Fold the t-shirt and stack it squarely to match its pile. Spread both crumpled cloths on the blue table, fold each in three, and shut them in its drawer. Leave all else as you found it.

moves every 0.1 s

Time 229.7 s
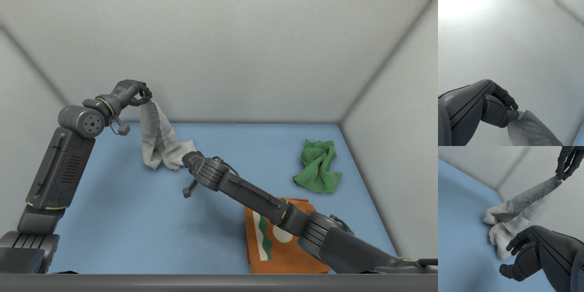C555 R476651330491598516443482580026t512520604i518559605m503559605r489559602l477561591e560619269 L445601365528576558468565431000t513465603i518453605m504453604r489458602l477456592e405610258 E500554

R502501498498501501500
hold
L501499499
R501499499
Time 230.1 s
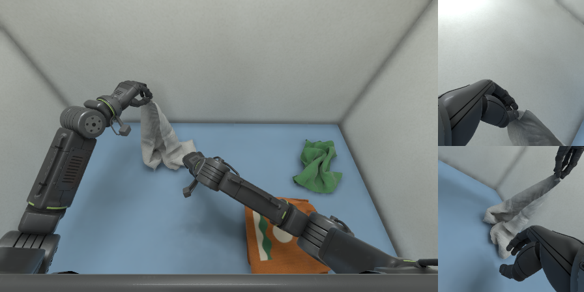C555 R476652330490599514444483581026t512520604i518559605m503559605r489559602l477561591e560619269 L445602366528576558468564431000t513465603i518453605m504453604r489458602l477456592e405610258 E500554

hold
hold
hold
L502499499
hold
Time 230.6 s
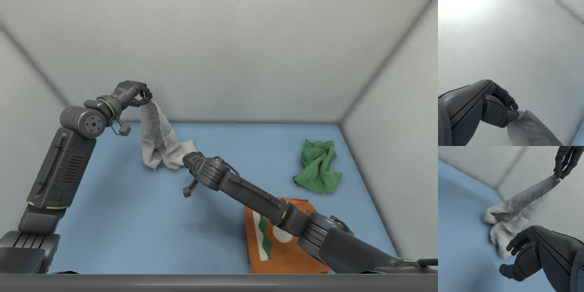C555 R476652330490599514443483581026t512520604i518559605m503559605r489559602l477561591e560619269 L445602366528576558468564431000t513465603i518453605m504453604r489458602l477456592e405610258 E500554

hold
hold
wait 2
R502499499 L503499498 B500501500
R504499499 L505499499 B500503500
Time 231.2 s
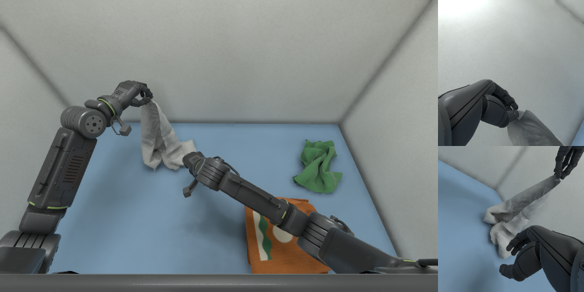C555 R476652330490599514443483581026t512520604i518559605m503559605r489559602l477561591e560619269 L445602366528576558468564431000t513465603i518453605m504453604r489458602l477456592e405610258 E500554

R506499499 L507499499 B499505500
R508500499 L508499499 B499507500
R511500499 L510499499 B499509500
R513500500 L513499499 B500511500
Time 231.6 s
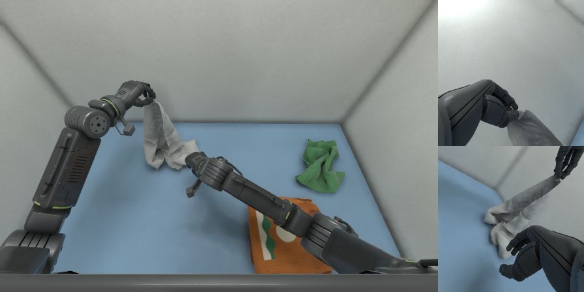C555 R478652330490599514443483581026t512520604i518559605m503559605r489559602l477561591e561619268 L447602366528576558468564431000t513465603i518453605m504453604r489458602l477456592e406611259 E500554

R515499501 L515499500e514507505 B500512500
R517499501 L517499500 B499513499
R519499500 L519499500 B499514499
R521499500 L521499499 B499516500
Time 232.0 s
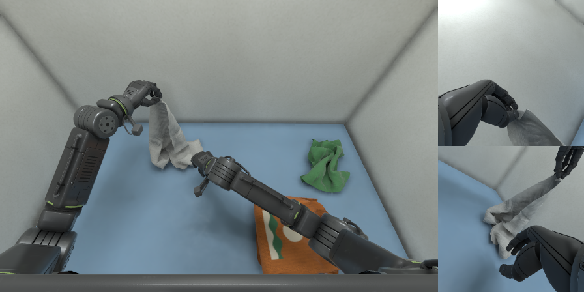C555 R484652330490599514443483581026t512520604i518559605m503559605r489559602l477561591e567619268 L453602366528576558468564431000t513465603i518453605m504453604r489458602l477456592e412613260 E500554

R521499500 L521499499 B499517500
R521500501 L521499500 B499517500
R521500500 L521499500 B499517499
R522500500 L523499500 B499517500
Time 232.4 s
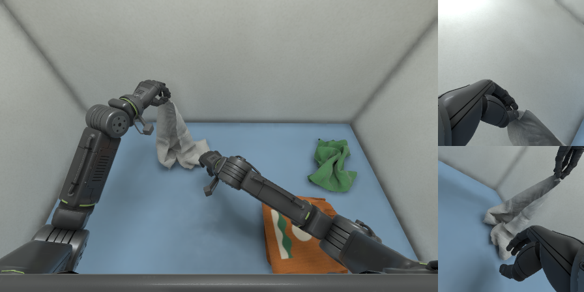C555 R491652331490599514443483581026t512520604i518559605m503559605r489559602l477561591e573618267 L460602367528577558468564431000t513465603i518453605m504453604r489458602l477456592e417615262 E500554

R522500500 L523499500 B499516500
R521499500e519494499 L521499500 B499516500
R521499500e519493500 L520499500 B499515499
R519499500 L519499500 B499514499
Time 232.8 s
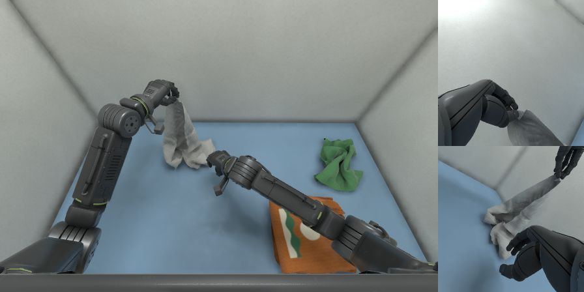C555 R497652331490599514443483581026t512520604i518559605m503559605r489559602l477561591e578617266 L466602367528576558468564431000t513465603i518453605m504453604r489458602l477456592e422616264 E500554

R517499500 L518499499 B500513500
R516500500 L516499499 B500512500
R514500500 L514499499 B500510500
R512500500 L511499500 B499508500
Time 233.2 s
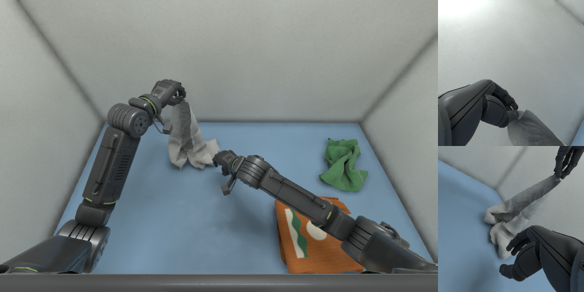C555 R502652331490599514443483581026t512520604i518559605m503559605r489559602l477561591e583615265 L471602367528576558468564431000t513465603i518453605m504453604r489458602l477456592e426618265 E500554

R509499499 L510499499 B499506500
R507499499 L507499499 B500504500
hold
hold
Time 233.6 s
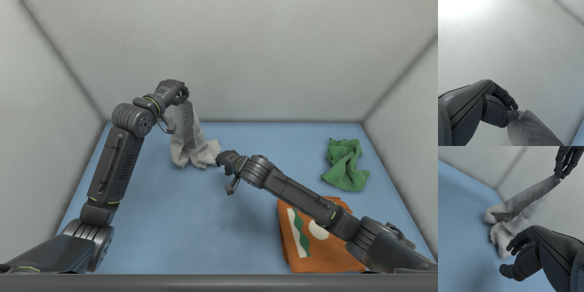C555 R504652332490599514443483581026t512520604i518559605m503559605r489559602l477561591e584614265 L473602367528576558468564431000t513465603i518453605m504453604r489458602l477456592e427618266 E500555

hold
hold
hold
hold
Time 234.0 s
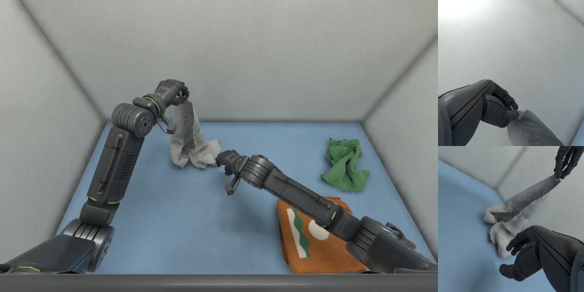C555 R504652332490599514443483581026t512520604i518559605m503559605r489559602l477561591e584614265 L473602367528576558468564431000t513465603i518453605m504453604r489458602l477456592e427618266 E500554

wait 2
R497500500500502500500t500501500i500499500m500499500r500498500l500499500
R494500502499504500500t501503500l500498500
R489502504498506499500t501508498i500496499m500498499
R485503506497508499500t500501500i500499500m501500500
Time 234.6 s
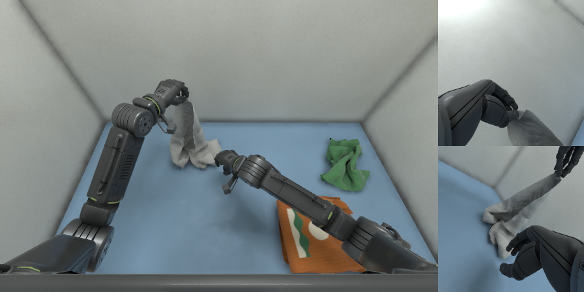C555 R502652332491599513446484583022t513523604i518557605m503558605r489557602l477559591e582615265 L473602367528576558468564431000t513465603i518453605m504453604r489458602l477456592e427618265 E500554

R480504508497511498500t500505499i500497500m500498500
R477505509496513498500t500497501i500500501m500499501
R475507510496515498500t500502500i500498500m500499500
R475508510495517498500t500497501i500501500
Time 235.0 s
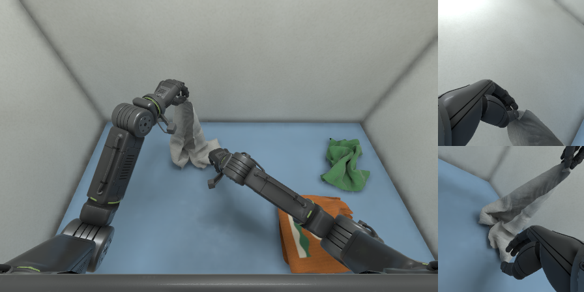C555 R496654335494599510457489590019t513524604i518556606m503556605r489557602l477559591e571618267 L473602367528576558468564431000t513465603i518453605m504453604r489458602l477456592e427618265 E500554

R476509510495518498500
R477510510495518498500i500501500
R480511510495518498500
R482511510495518498500
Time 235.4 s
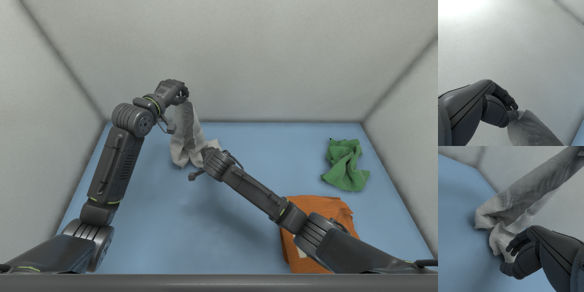C555 R489657339498600504476495597021t513523605i518556605m504556605r489557602l477559591e556620268 L473602367528576558468564431000t513465603i518453605m504453604r489458602l477456592e427618265 E500554

R484511509496516498500
R486512508497514499500
R488514508498511499500e478492512
R490515508499509500500e485490515
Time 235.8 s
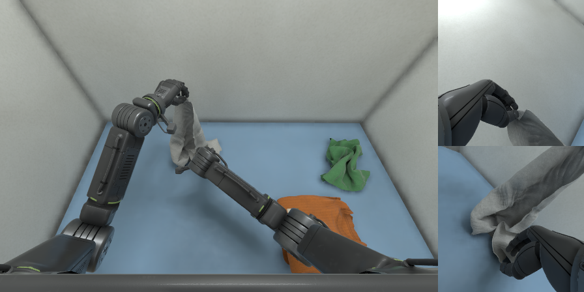C555 R484661341500600500491500600021t513523605i518556605m504556605r489557602l477559591e546618270 L473602367528576558468564431000t513465603i518453605m504453604r489458602l477456592e427618265 E500554

R493515506500507500500e491490515
R496515504500505500500e493492511
R499514502e496494508
R500513501500502500500e499496507
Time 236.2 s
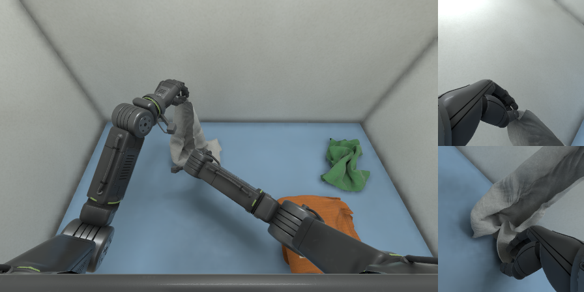C555 R482667343500600500499500600021t513523605i518556605m504556605r489557602l477559591e543616274 L473602367528576558468564431000t513465603i518453605m504453604r489458602l477456592e427618265 E500554

R501511500e501496507
R501509499e501496507
R501506499e502496506
R501504499e502496506
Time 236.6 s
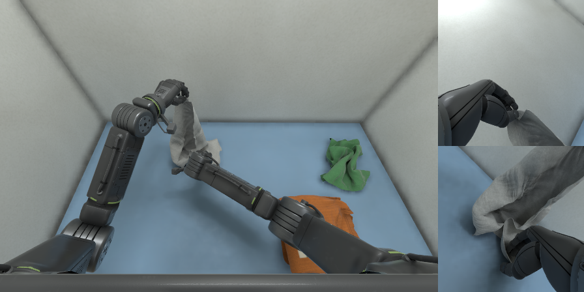C555 R482670344500600500500500600021t513523605i518556605m504556605r489557602l477559591e543614276 L473602367528576558468565431000t513465603i518453605m504453604r489458602l477456592e427618265 E500554

R501503499
Rm500500501
hold
hold
Rt500506500i500495500m500496500r500495500l500495500
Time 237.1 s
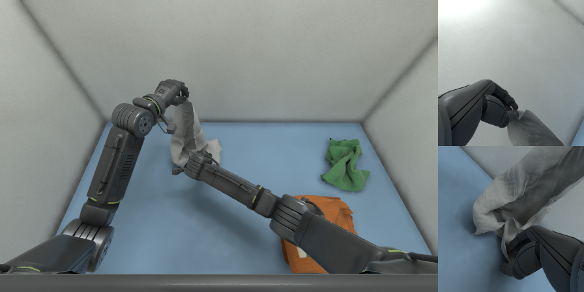C555 R482671344500600500500500600021t513523605i518556605m504555605r489557602l477559591e544614278 L473602367528576558468564431000t513465603i518453605m504453604r489458602l477456592e427618266 E500554

R501500500m500495500
R501500501i500495500m500495500r500495500
R500500502t500505500i500495500m500495500r500494500l500496500
Rt500505500i500495500m500495500r500494500l500496500
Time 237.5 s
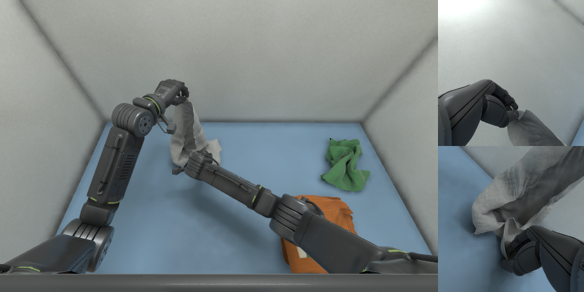C555 R482671344500600500500500600009t513529605i518550605m504550605r489551602l477554591e544614278 L473602367528576558468564431000t513465603i518453605m504453604r489458602l477456592e427618265 E500554

R500499501t500505500i500495500m500495500r500494500l500496500
R501499501t500505500i500495500m500495500r500494500l500496500
R501500502t500505500i500495500m500495500r500494500l500496500
Rt500506500i500494499m500495500r500494500l500496500
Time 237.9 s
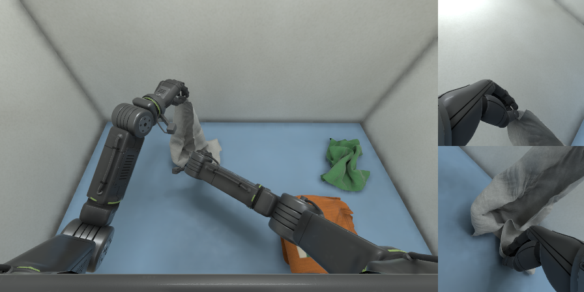C555 R482671345500600500500500600000t513533605i518545606m504544606r489543603l477549591e543613278 L473602367528576558468564431000t513465603i518453605m504453604r489458602l477456592e427618265 E500554

Rt500508499i500493498m500494499r500495499l500496500
R501501500t500507498i500496499m500498499l500494500
Rt500512496i499493498m500497498l500494500
Rt501517494i499490496m500494497
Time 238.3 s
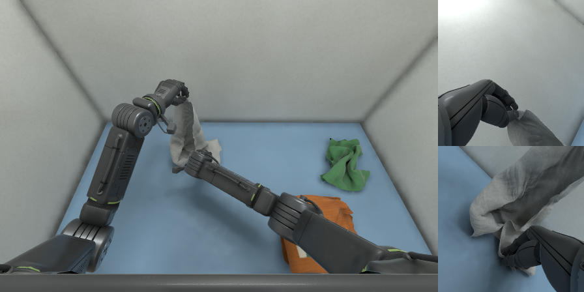C555 R482671346500600500500500600000t513533606i518544606m503543606r489539602l476542592e543613278 L473602367528576558468564431000t513465603i518453605m504453604r489458602l477456592e427618265 E500554

R501501499t501519494i499489496
hold
hold
Rt502519494i497489496m501493497
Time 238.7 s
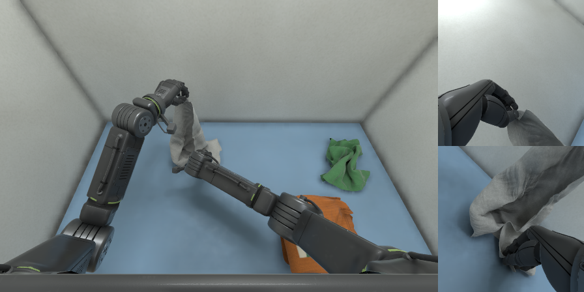C555 R482671346500600500500500600000t512534606i520543606m502543606r489538602l477540591e543613278 L473602367528576558468565431000t513465603i518453605m504453604r489458602l477456592e427618266 E500554

hold
hold
hold
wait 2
R503497498501500500500
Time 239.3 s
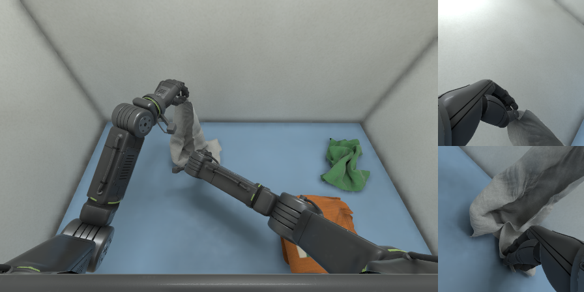C555 R482671346500600500500500600000t511534606i518544606m502542606r489538602l477540591e543613278 L473602367528576558468565431000t513465603i518453605m504453604r489458602l477456592e427618265 E500554

R505494497502499500500
R508488495503499500500
R510483494504498500500
R512479493505498500500
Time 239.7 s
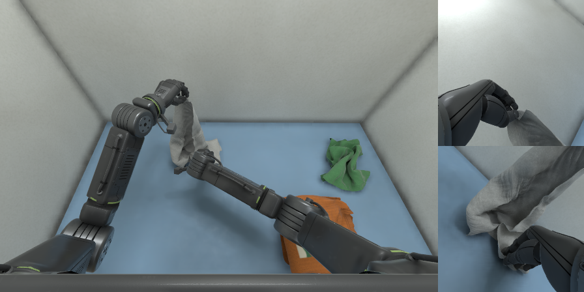C555 R484667344500600503498497600000t511534606i518544606m502542606r489538602l477540591e546614277 L473602367528576558468564431000t513465603i518453605m504453604r489458602l477456592e427618265 E500554

R513477492505497500500
R514476492505497500500
R514475493506497500500
R514475493506497501500
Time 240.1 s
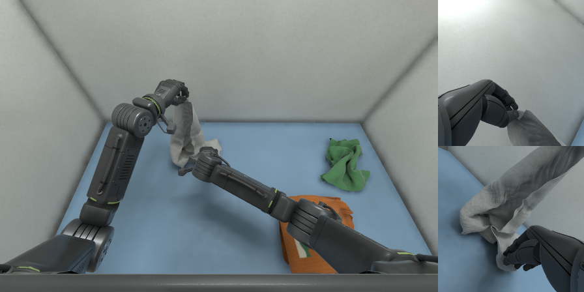C555 R488660343500600509495491599000t511534606i518544606m502542606r489538602l477540591e554616276 L473602367528576558468564431000t513465603i518453605m504453604r489458602l477456592e427618265 E500554

R514475493506497501500
R514476493505497500500
R513478493505498500500e520498499
R511482494504498500500
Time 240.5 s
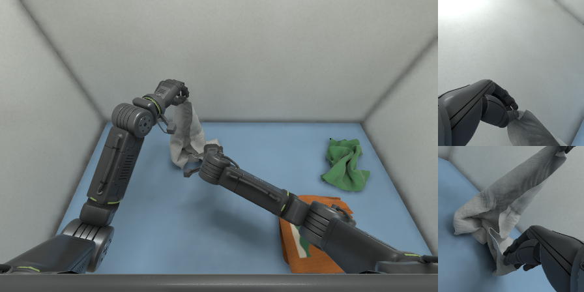C555 R492652341499599515492485599000t511534606i518544606m502542606r489538602l477540591e561616274 L473602367528576558468565431000t513465603i518453605m504453604r489458602l477456592e427618265 E500554

R508486495
R505491497502499500500
hold
hold
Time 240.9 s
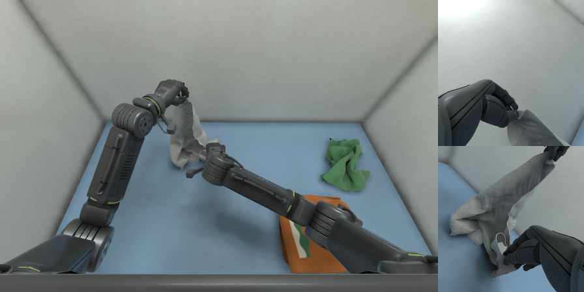C555 R494650340498598518491482598000t511534606i518544606m502542606r489538602l477540591e564616274 L473602367528576558468564431000t513465603i518453605m504453604r489458602l477456592e427618265 E500554

hold
R501500499
hold
hold
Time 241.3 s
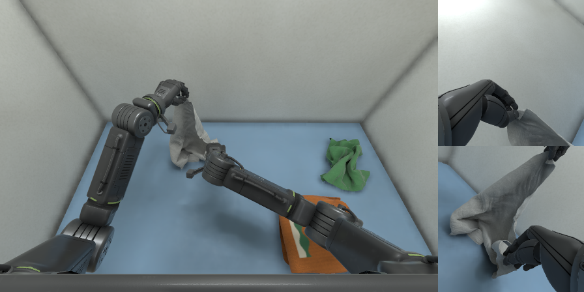C555 R494650340499598518491482598000t511534606i518544606m502542606r489538602l477540591e564616274 L473602367528576558468564431000t513465603i518453605m504453604r489458602l477456592e427618265 E500554

hold
R500500500
hold
hold
hold
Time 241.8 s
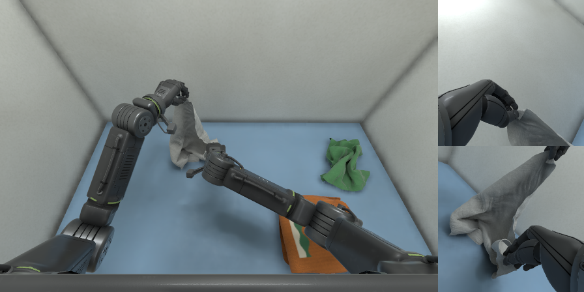C555 R494650340499598518491482598000t511534606i518544606m502542606r489538602l477540591e564616274 L473602367528576558468564431000t513465603i518453605m504453604r489458602l477456592e427618265 E500554

hold
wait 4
R501500500 L500499500 B499500500
R501500502 L500499502 B497500500
R500499504 L500499504 B495499500
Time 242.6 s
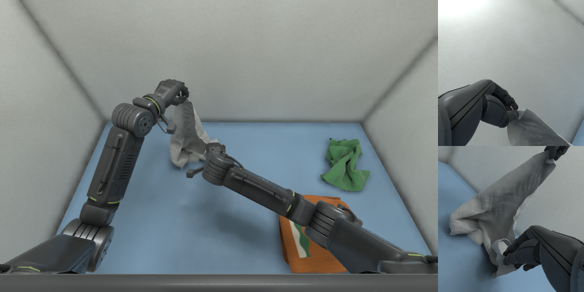C555 R494650340499598517491482598000t511534606i518544606m502542606r489538602l477540591e564616274 L473602368528577558468564431000t513465603i518453605m504453604r489458602l477456592e427618265 E500554

R499499505 L500499505 B494499500
R499499507 L500499507 B492499500
R499499510 L500499509 B491499500
R499499512 L498499511 B489499500
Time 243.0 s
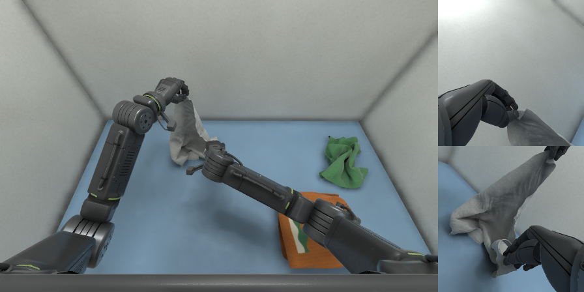C555 R493650343499598517491483598000t511534606i518544606m502542606r489538602l477540591e563615275 L473602370528577558468564431000t513465603i518453605m504453604r489458602l477456592e427617267 E500554

R498498513 L498498513 B488498500
R499499515 L498499515 B486498500
R498499516 L499499516 B486498500
R499499517 L499499517 B485498500
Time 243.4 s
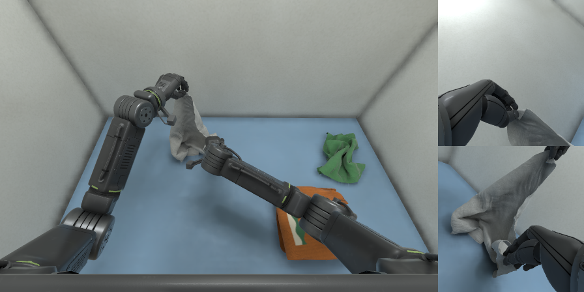C555 R493650348499598517491483598000t511534606i518544606m502542606r489538602l477540591e561614278 L472602375528576558468564431000t513465603i518453605m504453604r489458602l477456592e427615271 E500554

R498499518 L498499518 B484498500
R498499519 L498499519 B483498500
R498499520 L498499519 B483498500
R498499520 L497499519 B483498500
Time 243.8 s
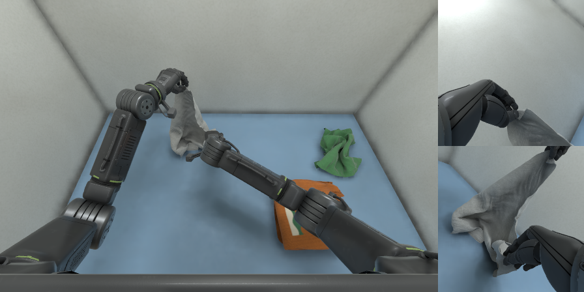C555 R492650354499598517491483598000t511534606i518544606m502542606r489538602l477540591e558612281 L471602381528577558468564431000t513465603i518453605m504453604r489458602l477456592e427612276 E500554

R498499521 L498499520 B483498500
R498499520 L498499520 B483498500
R497499520 L498499520 B483498500
R498499519e490489513 L498499519 B483498500
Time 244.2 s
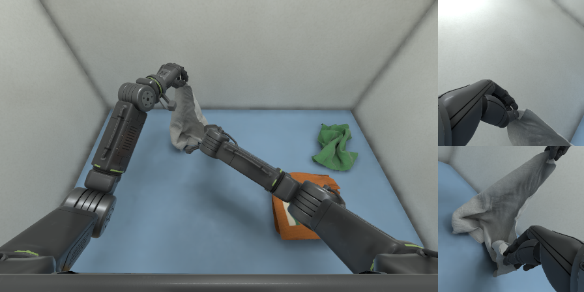C555 R491650361499598517491483598000t511534606i518544606m502542606r489538602l477540591e554609284 L470602388528576558468564431000t513465603i518453605m504453604r489458602l477456592e428609281 E500554

R498499518 L498499518 B484498500
R498499517 L498498517 B485498500
R499499517 L498499516 B486498500
R499499516 L498499515 B487498500
